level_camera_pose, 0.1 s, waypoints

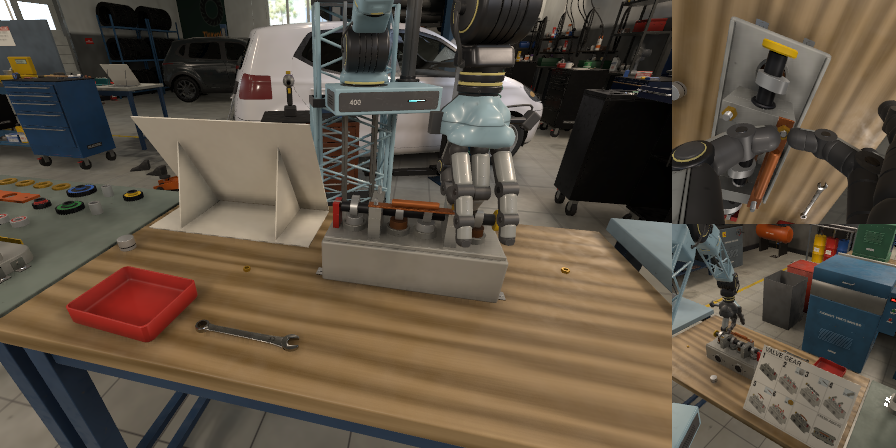R 203 229 499, 0 100 -1, 6 -1 -100, 6, tips 0 -16 158, 30 105 171, 0 13 160, -30 102 173. Base. Camera 394, 0 47 88, 100 0 0
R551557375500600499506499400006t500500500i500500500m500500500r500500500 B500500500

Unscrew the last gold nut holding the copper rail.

R551557375500600499560499420000t500503498i500493504m500495497r500493503 B501500500
